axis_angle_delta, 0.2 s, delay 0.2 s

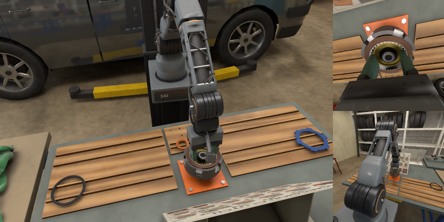R 555 39 108, 2 0 -100, 10 -100 0, 54. Base. Camera 1009 -102 673, -77 5 -64, 11 99 -5

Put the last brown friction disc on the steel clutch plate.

position: 0.0 0.0 -0.7; gripper: 5.6
